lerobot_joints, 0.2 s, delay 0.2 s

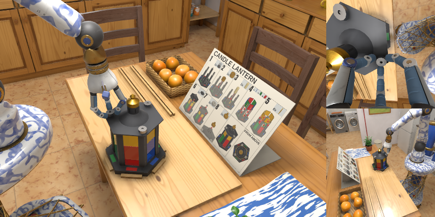R joints -21 4 -67 128 4 43 -165, 306 -251 210, 8 -11 -99, -44 89 -13, 27, tips 0 -21 146, 19 11 146, -19 11 146. Torso joints 500. Base. Camera -147 -806 763, 63 48 -61, 62 -78 3
{"j1.pos": -20.9, "j2.pos": 4.0, "j3.pos": -67.5, "j4.pos": 127.7, "j5.pos": 3.9, "j6.pos": 43.4, "j7.pos": -165.0, "grip.pos": 19, "thumb_x.pos": 0.0, "thumb_y.pos": -21.3, "thumb_z.pos": 146.2, "index_x.pos": 18.6, "index_y.pos": 10.7, "index_z.pos": 146.4, "middle_x.pos": -18.6, "middle_y.pos": 10.8, "middle_z.pos": 146.3, "t1.pos": 499.6, "forward.pos": 0.0, "left.pos": 0.0, "turn_left.pos": 0.0}

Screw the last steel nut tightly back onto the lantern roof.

{"j1.pos": -21.1, "j2.pos": 5.3, "j3.pos": -67.9, "j4.pos": 128.1, "j5.pos": 5.3, "j6.pos": 42.6, "j7.pos": -164.1, "grip.pos": 2, "thumb_x.pos": 0.0, "thumb_y.pos": 5.9, "thumb_z.pos": 130.5, "index_x.pos": -15.1, "index_y.pos": -8.7, "index_z.pos": 121.8, "middle_x.pos": 15.2, "middle_y.pos": -8.5, "middle_z.pos": 121.7, "t1.pos": 499.3, "forward.pos": 0.1, "left.pos": 0.0, "turn_left.pos": 0.0}
